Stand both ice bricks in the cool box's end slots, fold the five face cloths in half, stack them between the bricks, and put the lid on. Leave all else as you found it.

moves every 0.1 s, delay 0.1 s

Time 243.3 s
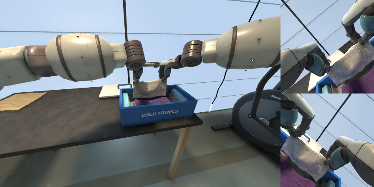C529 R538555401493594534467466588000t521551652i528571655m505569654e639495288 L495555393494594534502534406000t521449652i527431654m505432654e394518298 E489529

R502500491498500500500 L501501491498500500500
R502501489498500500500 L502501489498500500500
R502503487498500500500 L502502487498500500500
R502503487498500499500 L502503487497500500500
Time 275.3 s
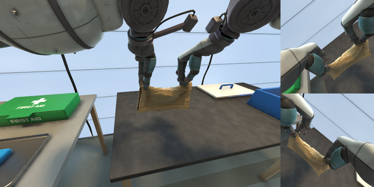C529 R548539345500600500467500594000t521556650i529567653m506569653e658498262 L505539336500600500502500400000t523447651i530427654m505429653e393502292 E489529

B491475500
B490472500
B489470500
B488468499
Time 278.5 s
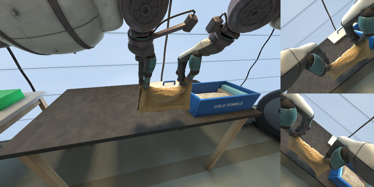C529 R548539345500600500467500594000t521556650i529567653m506569653e656498263 L505539336500600500502500400000t523447651i530427654m505429653e392502292 E489529

B493480500
B494483500
B495485500
B495488499
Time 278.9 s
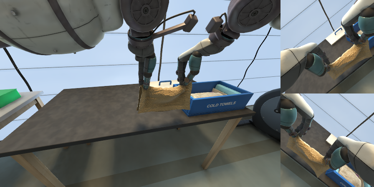C529 R548539345500600500467500594000t521556650i529567653m506569653e657498263 L505539336500600500502500400000t523447651i530427654m505429653e393502292 E489529

B496490500
B497493500
B499496500
hold
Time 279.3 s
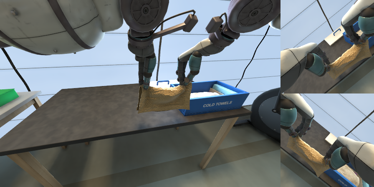C529 R548539345500600500467500594000t521556650i529567653m506569653e656498263 L505539336500600500502500400000t523447651i530427654m505429653e392502292 E489529

B500498500
B500495500
B500491500
R502500500 B500487500
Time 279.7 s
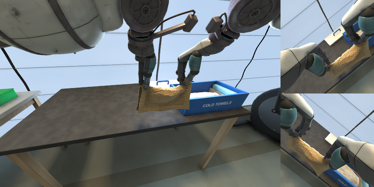C529 R548539345500600500467500594000t521556650i529567653m506569653e657498263 L505539336500600500502500400000t523447651i530427654m505429653e393502292 E489529

B500483500
B500480500
B500477500
B500474500
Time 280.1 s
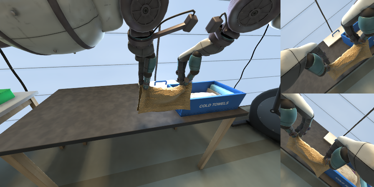C529 R548539345500600500467500594000t521556650i529567653m506569653e657498263 L505539336500600500502500400000t523447651i530427654m505429653e392502292 E489529

B500471500
B500468500
B500466500
B500464500
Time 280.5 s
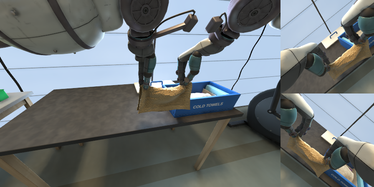C529 R548539345500600500467500594000t521556650i529567653m506569653e658498263 L505539336500600500502500400000t523447651i530427654m505429653e394502292 E489529

B500462500
B500461501
B500460501
B500459500
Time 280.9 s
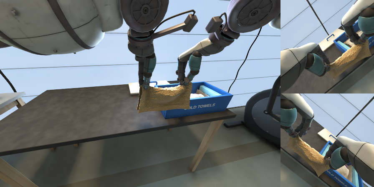C529 R548539345500600500467500594000t521556650i529567653m506569653e657498263 L505539336500600500502500400000t523447651i530427654m505429653e392502292 E489529

B500458500
B500458500
B500459500
B500459500
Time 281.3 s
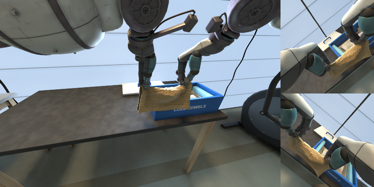C529 R548539345500600500467500594000t521556650i529567653m506569653e658498263 L505539336500600500502500400000t523447651i530427654m505429653e394502292 E489529

B500460500
B500461500
B500463500
B500465500
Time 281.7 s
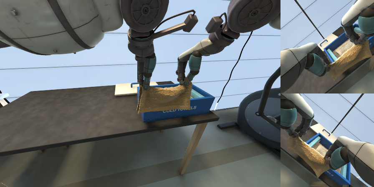C529 R548539345500600500467500594000t521556650i529567653m506569653e656498263 L505539336500600500502500400000t523447651i530427654m505429653e392502292 E489529

B500467500
B500469500
B500472500
B500475500
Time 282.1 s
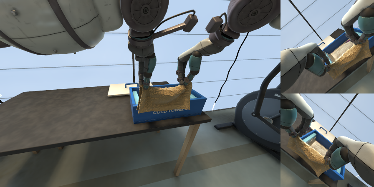C529 R548539345500600500467500594000t521556650i529567653m506569653e658498263 L505539336500600500502500400000t523447651i530427654m505429653e393502292 E489529

B500478500
B500481500
B500484500
B500488500
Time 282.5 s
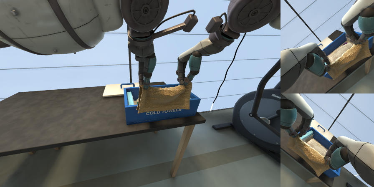C529 R548539345500600500467500594000t521556650i529567653m506569653e657498263 L505539336500600500502500400000t523447651i530427654m505429653e393502292 E489529

B500492500
B500496500
hold
hold
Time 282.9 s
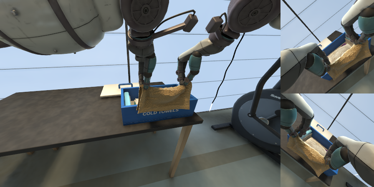C529 R548539345500600500467500594000t521556650i529567653m506569653e656498263 L505539336500600500502500400000t523447651i530427654m505429653e392502292 E489529

hold
hold
hold
hold
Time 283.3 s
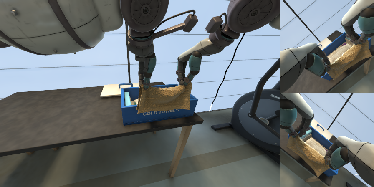C529 R548539345500600500467500594000t521556650i529567653m506569653e657498263 L505539336500600500502500400000t523447651i530427654m505429653e392502292 E489529

R501499503 L501499503
R502499507 L501499507
R503499511 L503499512
R503499514500501500500 L503499515500501500500
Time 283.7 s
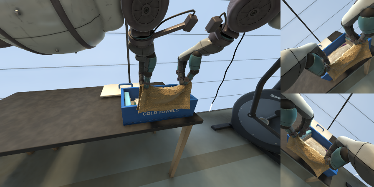C529 R548539346500600500467500594000t521556650i529567653m506569653e656498263 L506539338500600500502500400000t523447651i530427654m505429653e393502293 E489529

R503498516 L503499516
R503498517 L502499517
R502499516 L502499517
R501500516501501500500 L502499516
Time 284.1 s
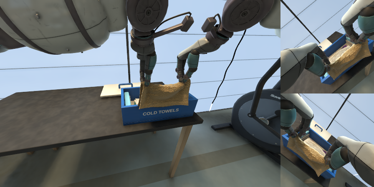C529 R550538353500600499467501595000t521556650i529567653m506569653e654496265 L507538345500600500502500400000t523447651i530427654m505429653e395504294 E489529

R500500516 L500499516501501500500e502500501
R499500516 L498500516
R498500516 L497500516
R497501516 L497501517
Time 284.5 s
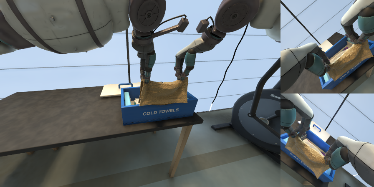C529 R549538359500600500468500595000t521556650i529567653m506569653e652493268 L507538351500600500501500400000t523447651i530427654m505429653e396504295 E489529

R497502517 L497502517
R497503516 L497503516
R497503516 L497503516
R497504515 L497504516e501501501
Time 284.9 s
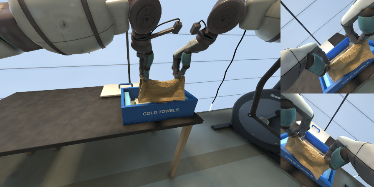C529 R548539366500600500468500595000t521556650i529567653m506569653e648491272 L506539358500600500501500400000t523447651i530427654m505429653e397506296 E489529

R497505515 L497505515e501501501
R498508514 L497506514
R498510512 L498510513
R498512510 L498513511
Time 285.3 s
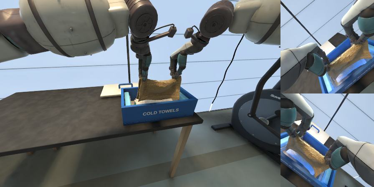C529 R547541372500600500468500595000t521556650i529567653m506569653e646490275 L505541364500600500501500400000t523447651i530427654m505429653e397508297 E489529

R498514508 L499514509
R499514508 L498514508
R499514507 L499515507501500500500
R499515506501500500500 L499515506
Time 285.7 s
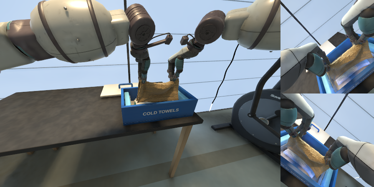C529 R547547376500600500468500595000t521556650i529567653m506569653e644491278 L504547368500600500501500400000t523447651i530427654m505429653e397512298 E489529

R499516505502500501500e502508504 L499515505502500500500
R499516504502500501500e503510504 L499515505
R499515505502500501500 L499516505502500501500
R499515506503500500500 L499516506502500501500e499505501
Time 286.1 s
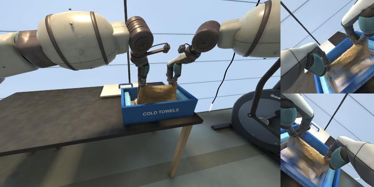C529 R546553378499600502468498595000t521556650i529567653m506569653e645493279 L504552370500600502501502400000t523447651i530427654m505429653e397514299 E489529

R499514507503500500500 L499515507503500501500
R499514508504500501500 L498513508504500500500
R499513508504500501500 L498514508504500500500
R499513509504500501500 L498514509504500501500
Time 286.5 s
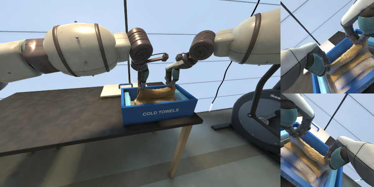C529 R546559381499600506469494595000t521556650i529567653m506569653e645495281 L503559373499600506501506400000t523447651i530427654m505429653e396517300 E489529

R498513509504500501500 L499513509504500501500i499521492
R498514509504500501500 L499513509504500501500
R498513509504500501500 L498513509504500501500
R498513509504500501500 L498513510505500501500t502474488m501507497e500505501
